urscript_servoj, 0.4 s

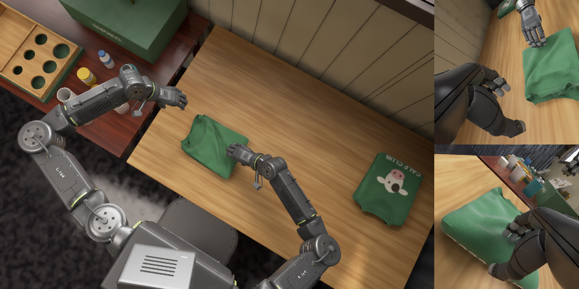R joints 55 32 -79 93 93 -43 -46, 449 24 43, 0 21 -98, -1 98 21, 45, tips 12 11 104, 18 68 105, 3 68 105, -11 69 102, -23 71 92. L joints 73 78 -76 107 107 -57 -37, 470 297 192, 0 0 -100, -50 87 0, 49, tips 13 -9 105, 18 -70 105, 3 -70 105, -11 -71 102, -24 -73 92. Torso joints 742. Base. Camera 268 2 1248, 16 9 -98, 51 -86 0
servoj([0.9541, 0.5514, -1.3873, 1.6307, 1.6181, -0.7504, -0.7999]) # right
rq_move(113) # right
set_thumb([0.012, 0.011, 0.104]) # right
set_index([0.018, 0.068, 0.105]) # right
set_middle([0.003, 0.068, 0.105]) # right
set_ring([-0.011, 0.069, 0.102]) # right
set_little([-0.023, 0.071, 0.092]) # right
servoj([1.2676, 1.3528, -1.3228, 1.8738, 1.8648, -1.0008, -0.6514]) # left
rq_move(100) # left
set_thumb([0.013, -0.009, 0.105]) # left
set_index([0.018, -0.070, 0.105]) # left
set_middle([0.003, -0.070, 0.105]) # left
set_ring([-0.011, -0.071, 0.102]) # left
set_little([-0.024, -0.073, 0.092]) # left
set_torso([0.742])
set_base([0.000, 0.000, 0.0000])

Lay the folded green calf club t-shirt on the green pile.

servoj([0.8916, 0.5298, -1.3720, 1.5618, 1.6553, -0.7209, -0.9117]) # right
rq_move(110) # right
set_thumb([0.012, 0.010, 0.104]) # right
set_index([0.017, 0.069, 0.105]) # right
set_ring([-0.011, 0.070, 0.102]) # right
rq_move(99) # left
set_ring([-0.011, -0.070, 0.102]) # left
set_base([0.000, 0.000, -0.0001])
